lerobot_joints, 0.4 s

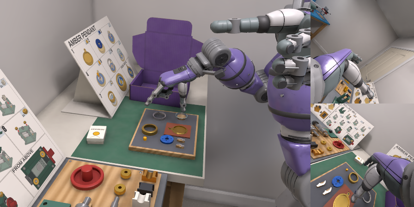R joints 31 16 -20 119 8 -82 19, 495 -117 110, 21 3 -98, 97 14 21, 72, tips 15 -12 123, 15 105 124, 6 44 74, -10 40 67. L joints 49 12 -8 139 -56 -98 102, 434 349 458, 93 36 -2, 36 -93 -3, 96, tips 15 12 123, 21 -106 124, 4 -106 125, -13 -107 122. Torso joints 512. Base. Camera 536 660 540, -1 -88 -48, -100 -2 5
{"right_j1.pos": 30.9, "right_j2.pos": 16.3, "right_j3.pos": -19.9, "right_j4.pos": 119.2, "right_j5.pos": 8.3, "right_j6.pos": -81.6, "right_j7.pos": 18.9, "right_grip.pos": 75, "right_thumb_x.pos": 15.1, "right_thumb_y.pos": -12.3, "right_thumb_z.pos": 123.0, "right_index_x.pos": 15.1, "right_index_y.pos": 105.4, "right_index_z.pos": 123.7, "right_middle_x.pos": 5.9, "right_middle_y.pos": 43.9, "right_middle_z.pos": 74.2, "right_ring_x.pos": -10.3, "right_ring_y.pos": 39.8, "right_ring_z.pos": 66.6, "left_j1.pos": 48.5, "left_j2.pos": 12.1, "left_j3.pos": -8.4, "left_j4.pos": 139.2, "left_j5.pos": -56.3, "left_j6.pos": -98.2, "left_j7.pos": 101.8, "left_grip.pos": 100, "left_thumb_x.pos": 15.0, "left_thumb_y.pos": 12.0, "left_thumb_z.pos": 123.1, "left_index_x.pos": 21.1, "left_index_y.pos": -105.6, "left_index_z.pos": 124.2, "left_middle_x.pos": 4.0, "left_middle_y.pos": -106.2, "left_middle_z.pos": 125.3, "left_ring_x.pos": -12.6, "left_ring_y.pos": -106.9, "left_ring_z.pos": 121.5, "t1.pos": 511.8, "forward.pos": 0.0, "left.pos": 0.0, "turn_left.pos": 0.0}

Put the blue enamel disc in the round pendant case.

{"right_j1.pos": 34.5, "right_j2.pos": 16.4, "right_j3.pos": -23.2, "right_j4.pos": 111.2, "right_j5.pos": 18.7, "right_j6.pos": -81.5, "right_j7.pos": 10.8, "right_grip.pos": 51, "right_thumb_x.pos": 15.0, "right_thumb_y.pos": 2.9, "right_thumb_z.pos": 124.7, "right_index_x.pos": 15.1, "right_index_y.pos": 85.9, "right_index_z.pos": 119.5, "right_middle_x.pos": 6.0, "right_middle_y.pos": 43.9, "right_middle_z.pos": 74.1, "right_ring_x.pos": -10.3, "right_ring_y.pos": 39.8, "right_ring_z.pos": 66.5, "left_j1.pos": 48.5, "left_j2.pos": 12.1, "left_j3.pos": -8.3, "left_j4.pos": 139.3, "left_j5.pos": -56.3, "left_j6.pos": -98.3, "left_j7.pos": 101.7, "left_grip.pos": 100, "left_thumb_x.pos": 15.0, "left_thumb_y.pos": 11.9, "left_thumb_z.pos": 123.1, "left_index_x.pos": 21.1, "left_index_y.pos": -105.6, "left_index_z.pos": 124.2, "left_middle_x.pos": 4.0, "left_middle_y.pos": -106.2, "left_middle_z.pos": 125.3, "left_ring_x.pos": -12.6, "left_ring_y.pos": -106.9, "left_ring_z.pos": 121.5, "t1.pos": 511.7, "forward.pos": -0.2, "left.pos": -0.2, "turn_left.pos": 0.0}
